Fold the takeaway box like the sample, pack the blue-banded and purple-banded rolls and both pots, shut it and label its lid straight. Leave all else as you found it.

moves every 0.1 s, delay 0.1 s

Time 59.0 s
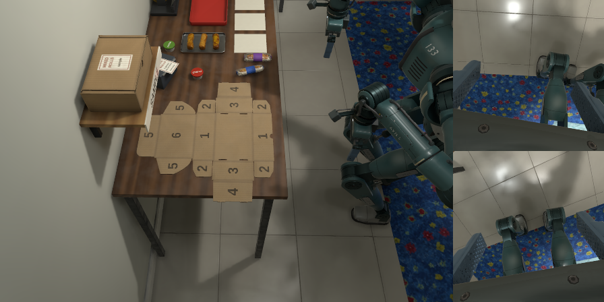C558 R587725501500600500520500598110e627670564 L594737403500600500520500598110e636696343

hold
R500498500 L500498500
R500493500e500493500 L500493500e500493500
R500486500e500485500 L500486500e500485500
R500480500e500480500 L500480500e500480500
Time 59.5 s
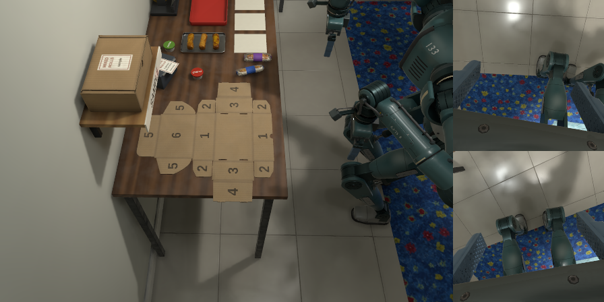C558 R587722501500600500520500598110e627669564 L593735403501600500520500598110e636695343

R500476500e500479500 L500476500e500479500
R500475500e500478499 L500475500e499478500
R500476500e500478499 L500477500e500478500
R500478500e500479500 L500479500e500479500
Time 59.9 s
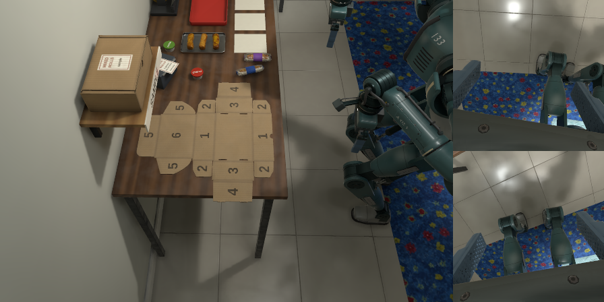C558 R587712501500600500520500598110e627660564 L594724403500600500520500598110e636685343

R500480500e500479500 L500479500e500479500
R500481500e500479500 L500480500e500479500
R500479500e500479500 L500479500e500479500
R500480500e500479500 L500480500e500479500
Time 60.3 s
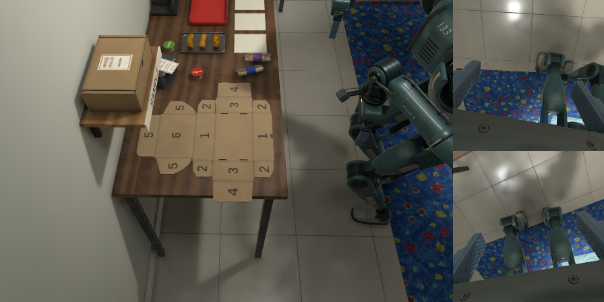C558 R587701501500600500520500598110e627648564 L593714403500600500520500598110e636673343

R500481500e500480500 L500481500e500480500
R500481500e500481500 L500481500e500480500
R500480500e500481500 L500480500e500481500
R500482500e500481500 L500482500e500481500
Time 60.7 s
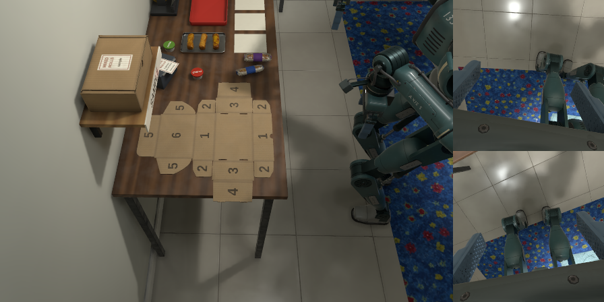C558 R587694501500600500520500598110e627641564 L593706403500600500520500598110e636667343

R500488500e499483501 L500488500e501483499
R500494500e499490501 L500494500
hold
hold
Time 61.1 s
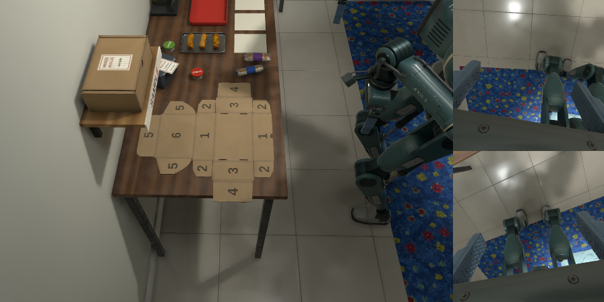C558 R587689501500600500520500598110e627634564 L594702403500600500520500598110e636660343

hold
hold
hold
L499500500
R500500500 L497501500500501502500
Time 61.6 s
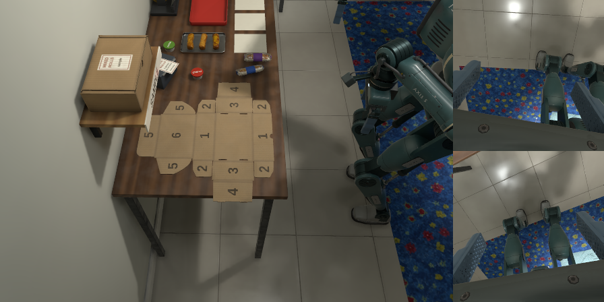C558 R587689501500600500520500598110e627634564 L593702403500600500520500598110e636660343

L493502501500502503500
L489502502500503505500
L485503503501505508500
L481504503501507510500
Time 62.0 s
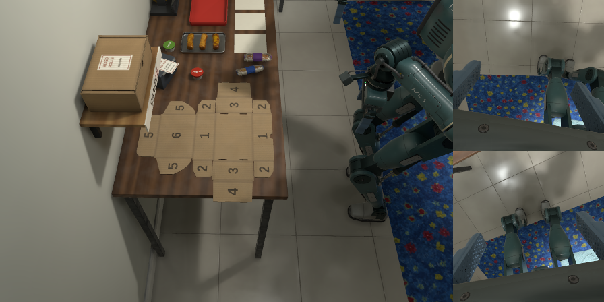C558 R587689501500600500520500598110e627634564 L590703404494600500524501597110e635660343

L477504503500508511500
L473503505499509513500
L471502506499511516500
L468501506498514518500
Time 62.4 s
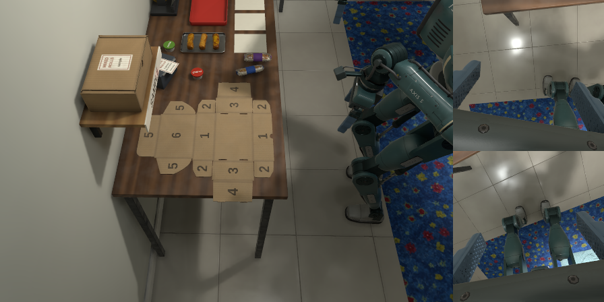C558 R587689501500600500520500598110e627634564 L579705405476597501535507593110e635660344

L466498507497516519500
L464496510496518521500
L464493512494520523500
L465490514492522524500e496507501
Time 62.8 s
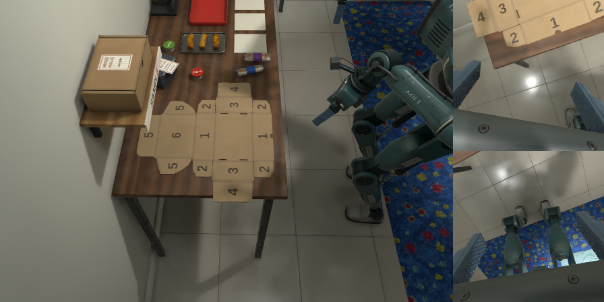C558 R587689501500600500520500598110e627634564 L564704408449586505553526581110e634661344

L468487517490524525500
L470484521488526527500
L475481525486528529500
L481481529484529529500
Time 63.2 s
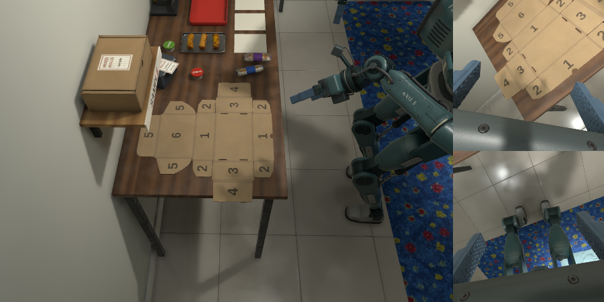C558 R587689501500600500520500598110e627635564 L548697418422559519561565545110e631663344

L488481533482530530500e496508501
L497482536480531531500
L506484539479532532500
L514486543478533533500
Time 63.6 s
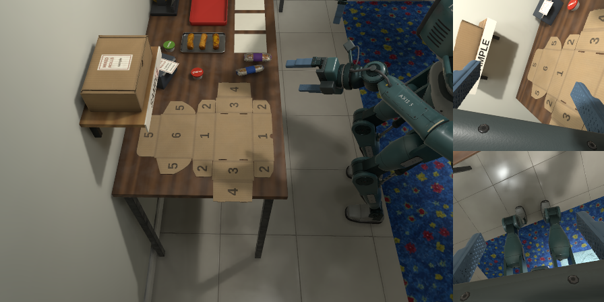C558 R587689501500600500520500598110e627635564 L545690431415534540538592502110e630665345

L523490545478534534500
L533494547478535535500
L541499546478535535500
L547506542478535534500
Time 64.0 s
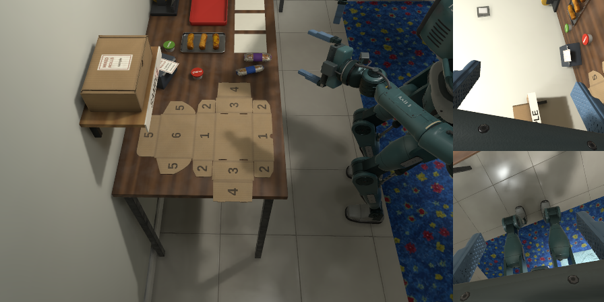C558 R587689501500600500520500598110e627635564 L556686451433514573479591463110e628667346

L553514536478535535500
L555522529479535534500
L558528524479537535500
L561532520480541537500
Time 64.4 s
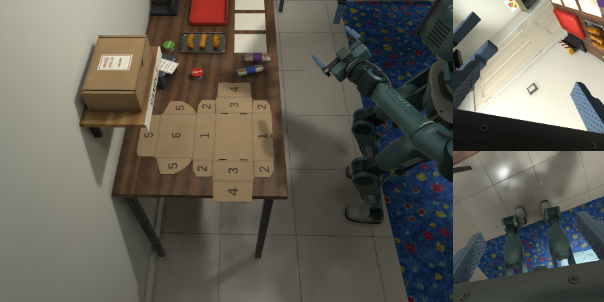C558 R587689501500600500520500598110e627635564 L583695468477521595414542470110e624670348

L559535513480543537500
L553537504481543537500
Re500500500 L544539495482542536500e481504514
L533540487483540533500e483507514
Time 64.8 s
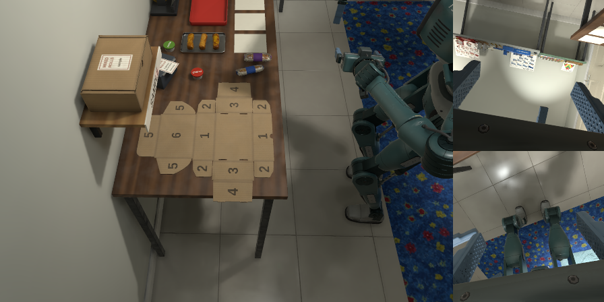C558 R587689501500600500520500598110e627635564 L604709472515545588402492521110e618671352

L522540482484538531500e483505515
L512537479484536529500e483502515
L504532477485534527500e485503515
L497528477486531525500e487504514
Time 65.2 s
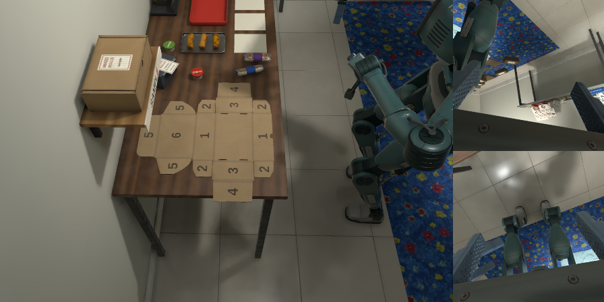C558 R587689501500600500520500598110e627635564 L613726464530575559441466573110e610674358

L492523478486527522500e488503513
L488519480487524520500e489503513
L486514483488521518500e491505510
L485511485489518515500e492504509
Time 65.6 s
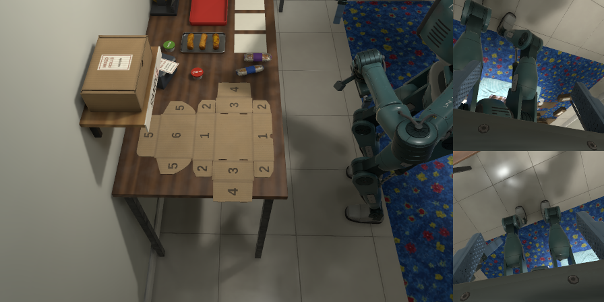C558 R587689501500600500520500598110e627635564 L608736454518594528491474596110e604676364

L485507488490515513500e492501509
L487505490492513511500e494502509
L489503492493510509500e496503505
L491502494495507507500e497502505
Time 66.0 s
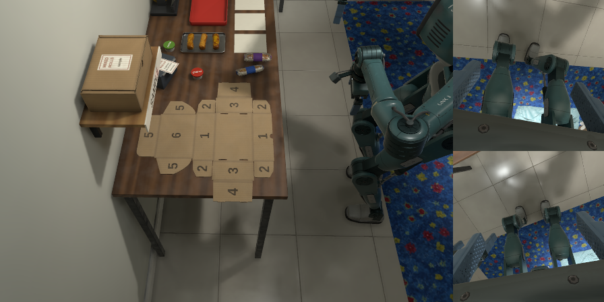C558 R587689501500600500520500598110e627635564 L603739449507599514512485598110e602677367

L494501496497505505500e498500504
L496500498498503503500e499502501
Le499500502
hold
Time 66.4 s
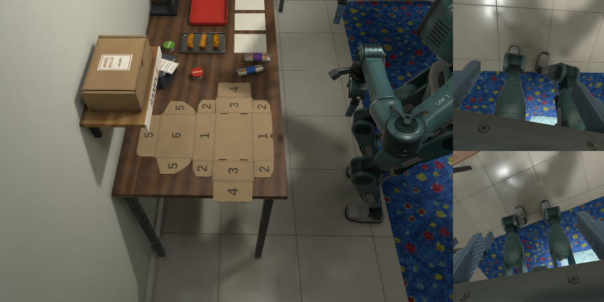C558 R587689501500600500520500598110e627635564 L600739448501600509520491598110e601677369

hold
hold
B502501501
B509505504
B519510507
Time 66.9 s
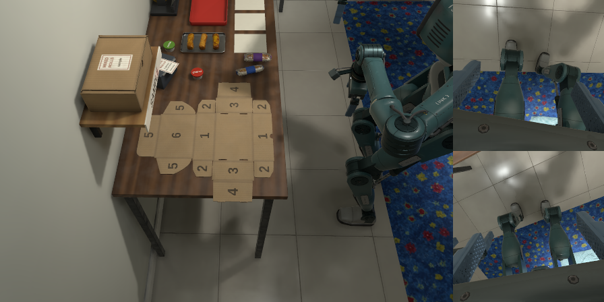C558 R587689500500600500520500598110e626635564 L600739448501600509519491598110e601677369

B529516511
L499501499 B537521515
B544525517
B550528520
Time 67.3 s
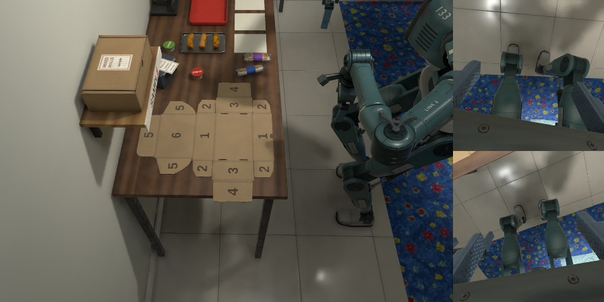C558 R573689493500600500517500599110e611635558 L588739441501600509516491598110e591677362

B554530521
B556532522
L500500500 B557533522
B556532522
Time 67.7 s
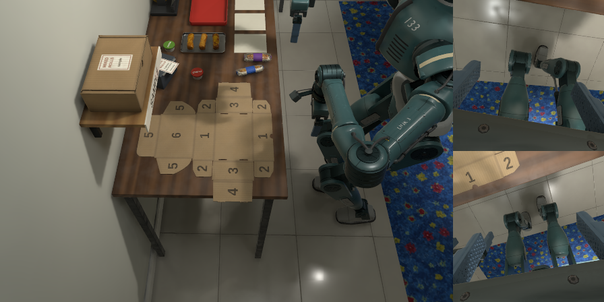C558 R547689477500600500510500599110e580635544 L565739426501600509510491599110e573677347

B552529521
B547527519
B540523516
B533519514
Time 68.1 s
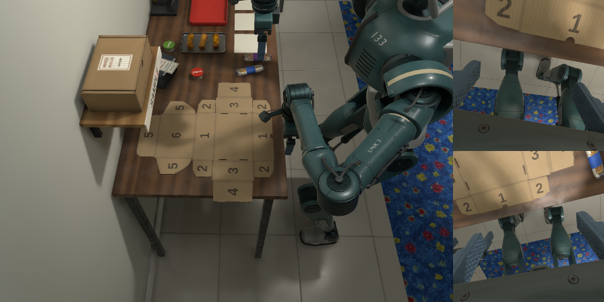C558 R520689459500600500504500600110e550635528 L542739409500600509503491600110e556677331

B525514511
B516508506
hold
hold
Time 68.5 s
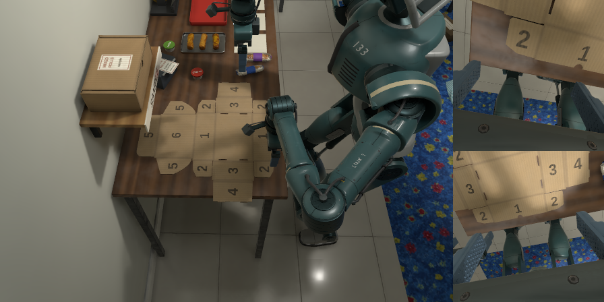C558 R508689450500600501501499600110e535635519 L532739400500600509500491600110e548677323

hold
hold
hold
hold
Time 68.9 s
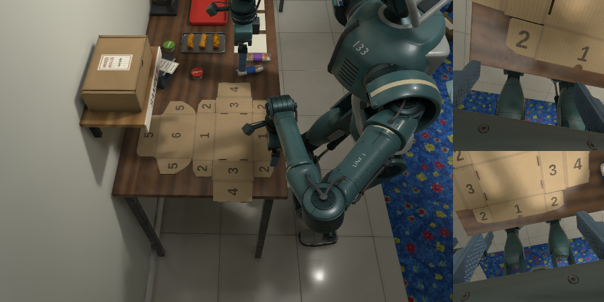C558 R509689450500600500501500600110e536635520 L532739401500600509500491600110e548677323

hold
R508517509499500500490 L500500500500500500489
R516535518498500500478 L499500500500500500478
R521545524498500500500
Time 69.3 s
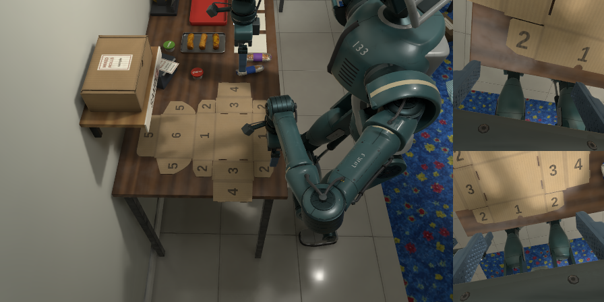C558 R510692451500600500500500600104e536636522 L532739401500600509500491600107e548677323

R523550526497500500481e508521532 L499500500500500500480
R524552526497500500500e510522532 L498500499
R524552527497500500484e511524529 L498500500500500500487
R523552527498500500500
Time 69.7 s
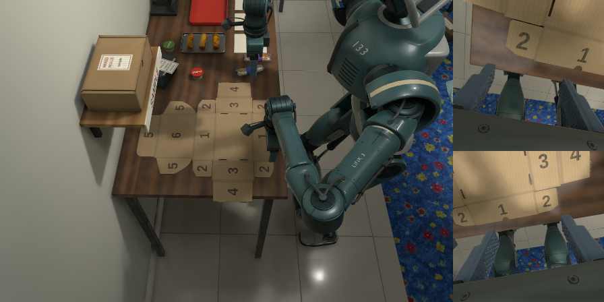C558 R519713462500600496500504600076e539645536 L531739401500600509500491600078e548677323

R522549526498500500489 L499500500500501500487
R519541521498500500500
R515531516498500500500 L499500500
R509517509
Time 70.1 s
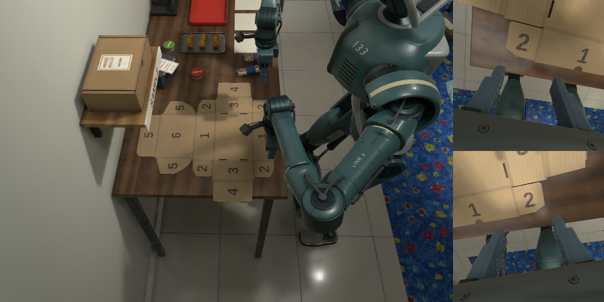C558 R529734473500600492500508600056e544657547 L531739401500600509501491600056e548677323

R503505503
hold
hold
R499517499 L499516498
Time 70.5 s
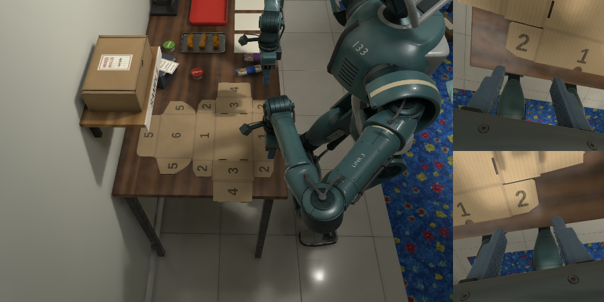C558 R531739476500600491500509600056e546659550 L531739401500600509501491600056e547677323

R499535497500501500500e488514490 L498534495
R499547495 L496547493
R499550495500501500500 L496551493500501500500
R500546496 L498546494
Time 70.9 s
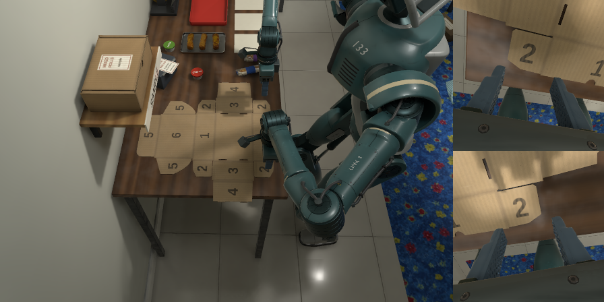C558 R531755474500600491501509600056e541665546 L529754398500600509501491600056e549683323

R500538497 L499537496
R500527498 L499526499
R500519499 L500519501
R500510500 L500510501
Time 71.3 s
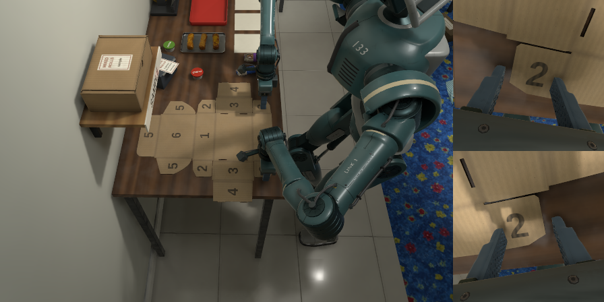C558 R531770473500600491502509600056e538676542 L529769397500600509502491600056e549690324

hold
hold
R499502496 L500501503
R499502491 L500502506
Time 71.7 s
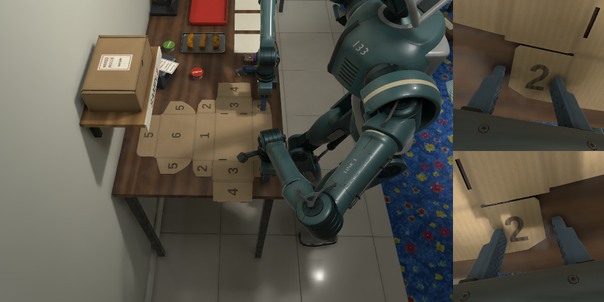C558 R531771473500600492502508600056e537677541 L529771397500600509502491600056e549691325

R499502488 L500502508
R499502489 L500502509
R499501493 L500501508
R499500495 L500500505
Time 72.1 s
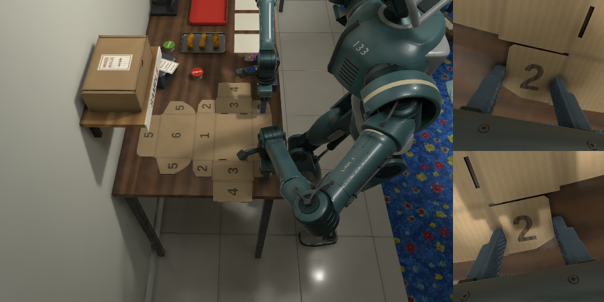C558 R531771470500600494502506600057e535678538 L529771399500600507502493600057e548692327

R499496495 L500496505
R499491496 L500491505
R500488495 L500488505
R500488495 L501488505
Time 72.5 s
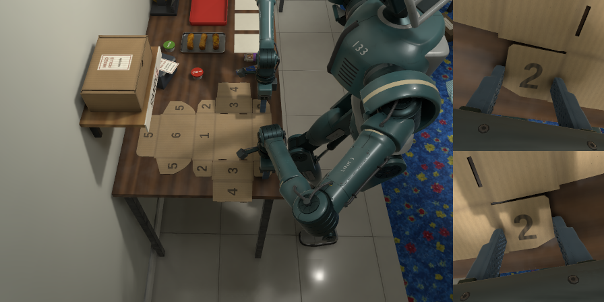C558 R531769470500600493502507600057e535677538 L529769399500600507502493600057e547692327

R500489495 L501490505
R500491496e500493501 L500492504
R500496501e502495503 L500496499e501495497
R500502506 L500502494
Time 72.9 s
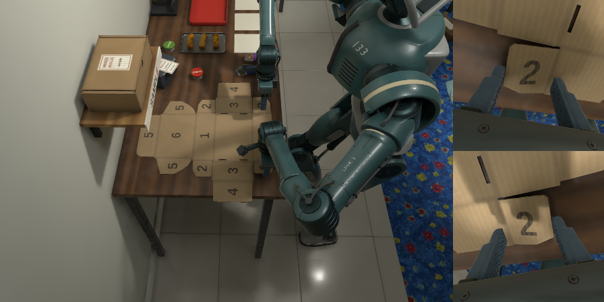C558 R531766470500600492502508600056e536674539 L529765400500600508502492600056e547690326

R500510507 L500510493
R500515504 L500516496
R500512502 L499512499
R500506499 L500505501
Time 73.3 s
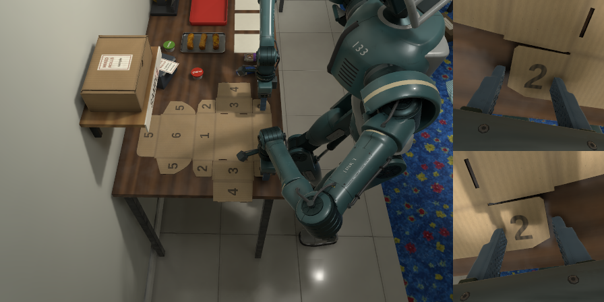C558 R531770472500600491502509600056e537676540 L529770398500600509502491600056e549690325

R500501495 L500501505
R500498492 L500499508
R499494493 L500494507
R499488493 L500488507
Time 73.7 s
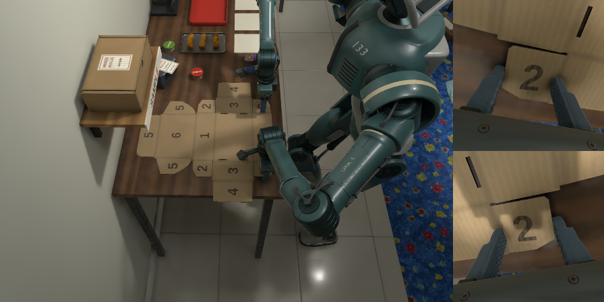C558 R531771470500600492502508600057e536677539 L529770399500600508502492600057e548691327

R500485490 L501484509
R500484487 L501484513
R500484483 L501485517
R500485477497500500490 L501485523503501500490
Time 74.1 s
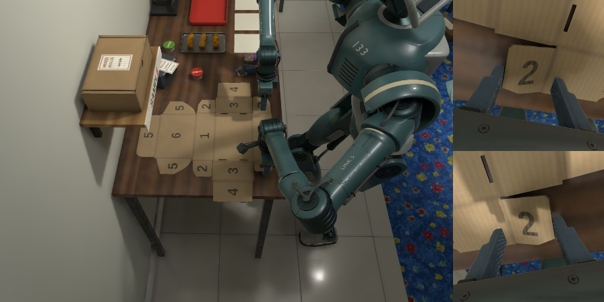C558 R530764468500600494502506600058e535674538 L529764401500600506502494600058e546689327

R499489472493499500500 L501489528507501500500
R499494472490500500485 L501494528510500500488
R499496476488500500500e500503499 L501496524511500500500
R500500479488500501492e502506503 L502500521512500499492
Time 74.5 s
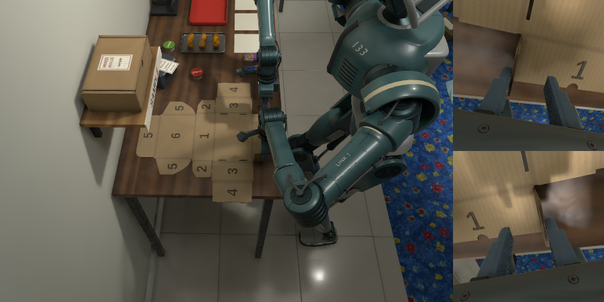C558 R530760457500599484502516599040e532674534 L529759412500599516502484599040e542690331

R499506481488500501500 L501506519512500499500
R499511484488500500500 L500511516512500500500
R499514488491500500500 L500514513509500500500
R500515491494500500500 L500515509506500500500
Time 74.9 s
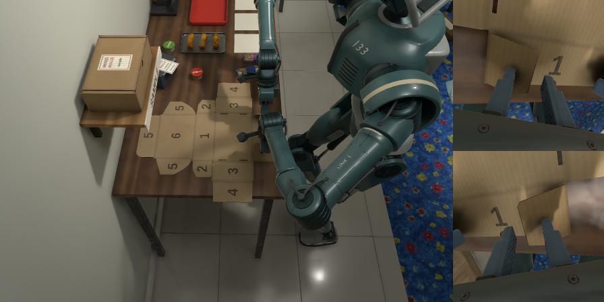C558 R530763450500595468502532595032e533678535 L529763420500595532502468595032e544693331

R500515492 L501515507
R500514494499500500497 L501514505501500500497
R500508497 L501508503
R500501499500500500500 L500502501
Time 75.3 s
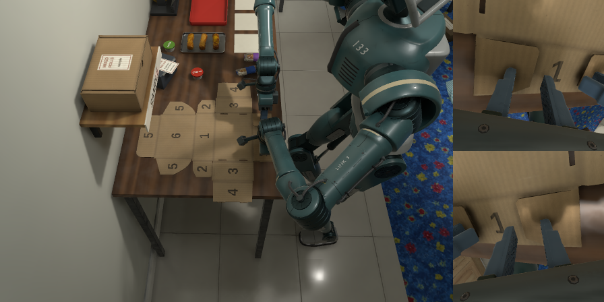C558 R530768447499594465502535594029e533683534 L529768422500594535502465594030e545697332

R500491503502500500500 L500491498498500499500
R501481508506500500500 L500481492494500500500
R501480516511500500500 L499480485489500501500
R501487520515500501496 L499487479485499502496
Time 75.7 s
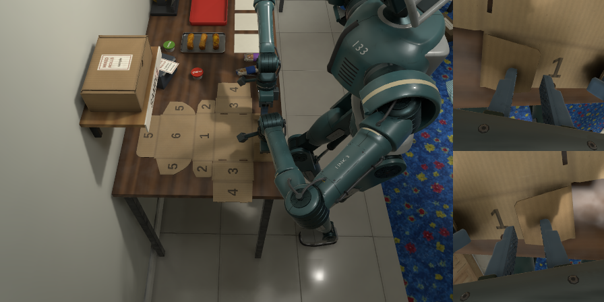C558 R530763450499596471502529596029e533680534 L529763420500596529502471596029e544695332

R501498520516501509500e492487489 L500498479485498510500
R502505519514502517495e492496484 L500504481487498519497
R502506517512502521500 L500505483489498522500
R501504516511502521478 L500505485490498522478
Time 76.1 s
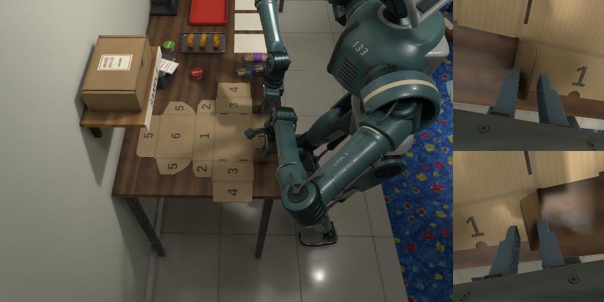C558 R531762458482598493501508600022e530675530 L529762411482598508503492600022e542692333

R501502509507501514500 L500503491494499514500
R500501503
hold
hold
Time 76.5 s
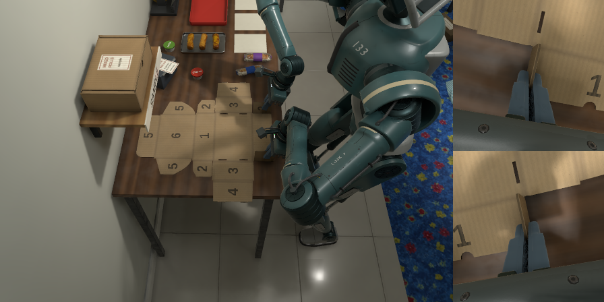C558 R531763461465594500501500600002e528678525 L530763408466594501502500600002e542695335

hold
R499500501501501498500 L499500498499500498500
R496498502501500488500 L496497498499500488500
R492495503501500477500 L492494498498500477500
